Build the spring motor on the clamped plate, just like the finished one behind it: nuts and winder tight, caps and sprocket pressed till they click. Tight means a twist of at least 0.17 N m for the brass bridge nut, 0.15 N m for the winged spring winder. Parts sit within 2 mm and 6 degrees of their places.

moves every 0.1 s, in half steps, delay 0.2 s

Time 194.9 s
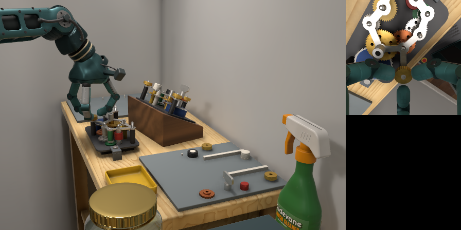C519 R455577476500600500417500444025t500479636i518510636m482510636e402509414

R498504499500544500500t500501500i500500499
R498504499500572500500t500501499i496498498m503498498
R500504500500594500500t500503497i494497496m505497496
R501504498500608500500t500503498i495497497m504498497
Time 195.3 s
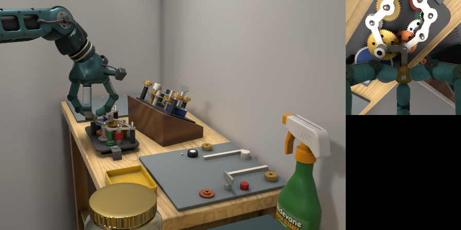C519 R455577476501600500413501452019t500483637i516509637m485509637e401509414

R501504498500618500500
R500504500500620500500i494497497
R500502500498622499500t500504498m505497497
R500504500497622501500i494496496m506497496
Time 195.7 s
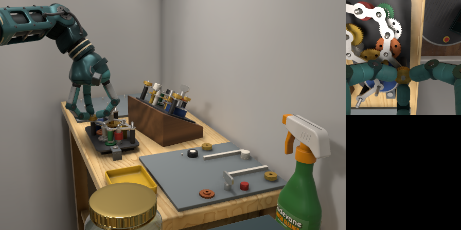C519 R455577476500600501403500524019t500482636i516509636m485509636e407510420

R500500500497592501500t500502499i497498499m503498499
R500498500497546501500t500500501i501500500m500500501
R500498500498486499500t500499500m499501500
R501500498500430500500t500498500i502501500m498501500
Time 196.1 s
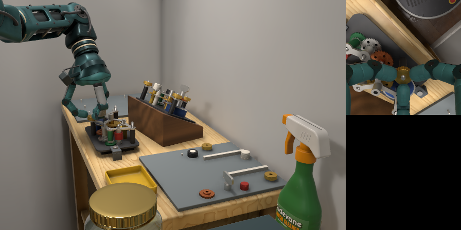C519 R455577476500600501441500581019t500481636i516509636m485509636e413509432

R501500498500394500500i502501500m497502500
R499498497498384499500i502501500
R498498499501384498500t500499500
R500500500501384498500
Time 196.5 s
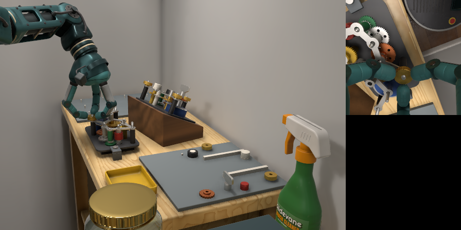C519 R455577476500600500409500541023t500480636i517510636m483510637e410510427

R501500498501390498500
R501500498500404500500
R501500498500416500500
R503498502501442498500
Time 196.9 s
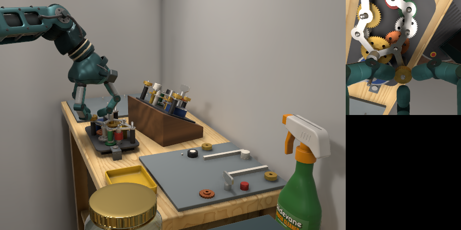C519 R455577476500600500407500464025t500479636i518510636m482510637e403509416

hold
hold
hold
R499504497500500500500t500505500i496498500m504498500
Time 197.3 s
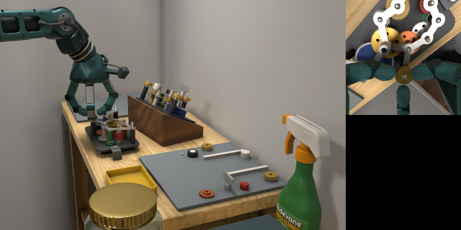C519 R456576476501600500423500436025t500479636i518510636m482510637e400509414

Rm505497500
R500504500t500505500i496498500
Rt500499500m500500499
Rt500503498i495497497m505497496
Rt500503497
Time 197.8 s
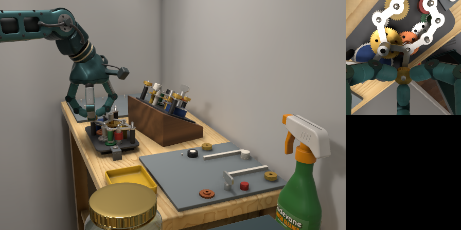C519 R456577476501600500423501436020t500482637i516509637m484509637e400509414

hold
R500502500500504500500t500503498
R500502500500524500500
R500502500500544500500
R499502502500556500500
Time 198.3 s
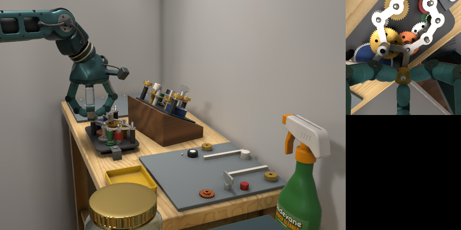C519 R456577476501600500423501436019t500482636i515509636m484509636e400509414

R500504500500560500500
R502502501500560500500
R502502501500560500500t500504498i494497496m506496497
R502502501500560500500
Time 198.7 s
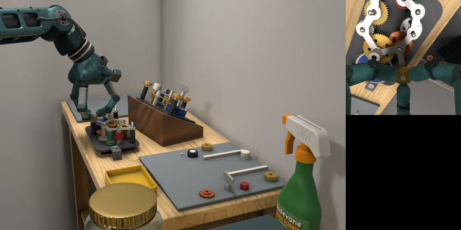C519 R455577476501600500406501466019t500482636i515509636m485509636e403509415

R500502500500562500500t500505498i492496495m508495496
R502504501500562500500
R502504501500560500500t500506497i491495494m509495495
R500502500499560502500
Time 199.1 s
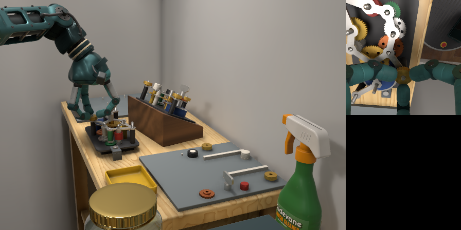C519 R455577476501600501400501507019t500482636i515509636m485509636e406510419

R500502500499556502500t500507496i490494493m510494494
R500504500497538501500t500507495i489494492m510494493
Rt500508495i488493491m511493492
R500502500500506500500
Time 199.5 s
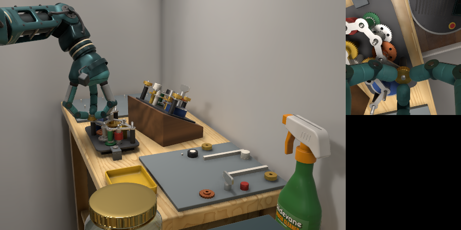C519 R455577476500600501411500546019t500482636i516509636m485509637e409510425

Rt500509494i487492490m512493491
hold
Rt500507495i489493492m510494493
Rt500503499i496498498m504498498
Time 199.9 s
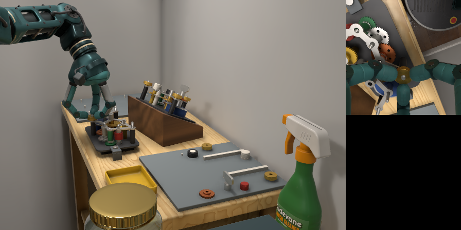C519 R455577476501600500415500552019t500482636i516509636m485509636e410510427

Rt500499500i501500500m499500500
Rt500498500i501501500m499501500
Rt500497500i502501500m498501500
Rt500497500i503502500m497502500
Ri502501500
hold
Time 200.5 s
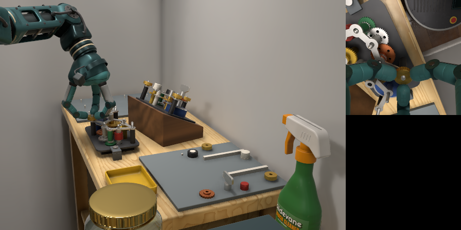C519 R455577476500600500415500552021t500480636i516510636m484509636e410510427

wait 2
R500498500
R500496500500492500500
R500498500500454500500
R500500500500410500500
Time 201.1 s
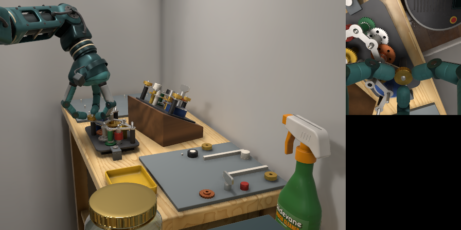C519 R455577476501600500415500553026t500479636i518511636m482511636e410510427

R499500497500388500500
R499498497500386500500
R499500497500396500500
R500500500501408498500
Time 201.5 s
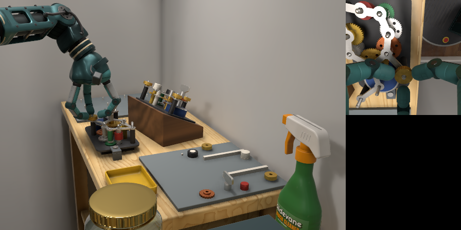C519 R455577476500600500400500503026t500479636i518511636m482511636e406510419

R502500501501424498500t500505500i497498500m503498500
R503502499501456498500t500506500i496498500m504498500
R501504498m504498500
R498504499500498500500t500504500i496498500m504498500
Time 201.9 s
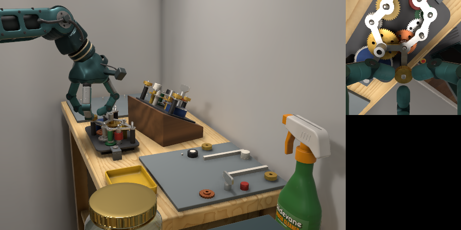C519 R455577476500600500419500441025t500479636i518510636m482510636e401509414

Rt500500499i498499499m502499499
Rt500502498i495497497m504497497
hold
hold
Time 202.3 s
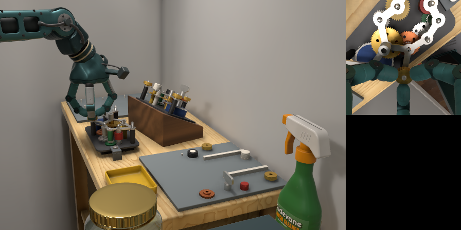C519 R456577476501600500424501436019t500483637i516509637m484509637e400509414

R498504499500506500500t500503498i495497497m505497497
R498504499499528502500i494497496m506497496
R498504499499548502500t500504498i493496496m506496496
R500504500500558500500t500505497
R500504500500560500500i492495495m507496495
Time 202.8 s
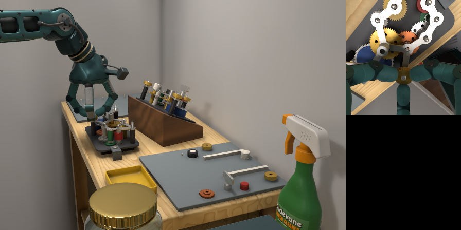C519 R455577476501600500419501441019t500483636i516509636m485509636e401509414

R500504500500562500500t500506496i491495494m508495494
R500504500500562500500
R500502500500562500500t500507496i490494493m509494494
R500502500499562502500
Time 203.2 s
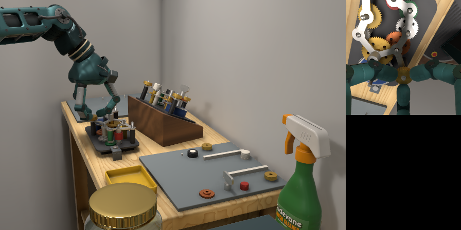C519 R456577476500600501403501478019t500483636i516509636m485509636e404509416

R500502500497562501500t500508495i489493492m511494493
R500502500498562499500
R500504500500562500500t500509494i487492491m512493491
R500502500500554500500
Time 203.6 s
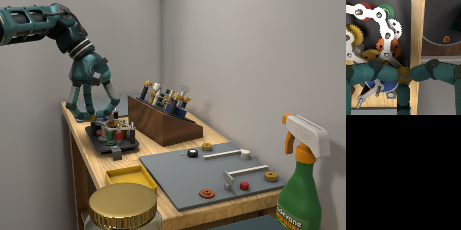C519 R456577476500600501402500519019t500483636i516509636m484509636e407510421

R500502500500534500500t500510494i486492490m513492491
hold
Rt500511493i485491489m514492489
hold
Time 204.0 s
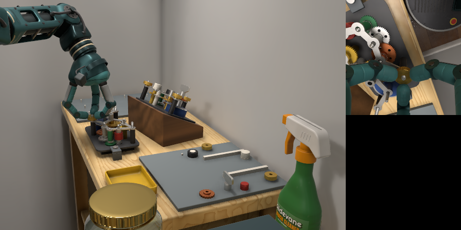C519 R456577476501600501414500551019t500483636i516509636m485509636e410510426

R500500500500500500500t500512492i484490488m515491488
Ri483490487m516490488
hold
Rt500513491i482489486m517490486
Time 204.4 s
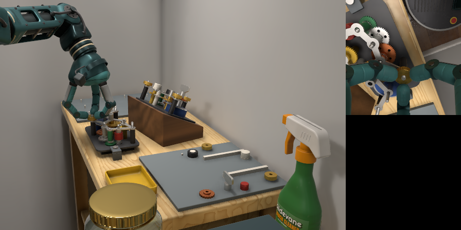C519 R456577476501600501414500551019t500483636i516509636m485509636e410510426

Rt500511493i486491490m514492490
Rt500504498i495497497m505497497
Rt500499500i501500500m499500500
Rt500498500i501501500m499501500
Rt500497500i502501500m498501500
Rt500497500i503502500m497502500
Ri502501500
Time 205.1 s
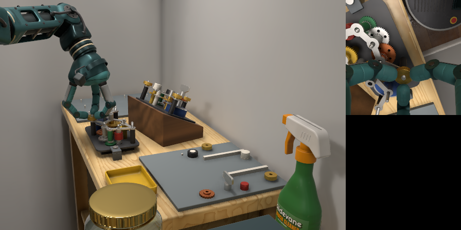C519 R455577476501600501414500551020t500482636i516509636m484509636e410510426

hold
hold
hold
R501478498499502502500
R509458494t500497500i502501500m498501500
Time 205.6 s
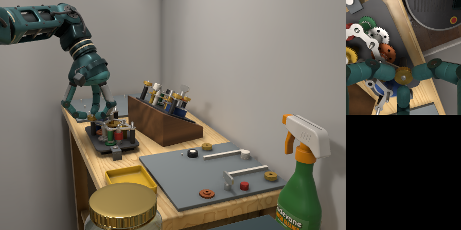C519 R456577476501600501414500551025t500479636i518511636m482511636e410510426

R530448478500504500500t500495500i504502500m496502500
R550452460
R569468446498504499500
R582486440498506499500
